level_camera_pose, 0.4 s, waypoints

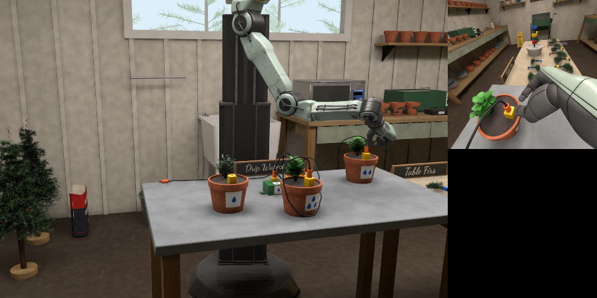R 645 352 1733, -14 75 64, 99 6 14, 4, tips 19 40 149, 21 73 150, 8 52 89, -13 49 79. Base. Camera 543, 0 21 98, 100 0 0
R661588683486575564599506514004t500500500i500500500m500500500r500500500 B500500500

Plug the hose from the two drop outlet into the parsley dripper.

R662586682486575564599506514022t500486500i499513500
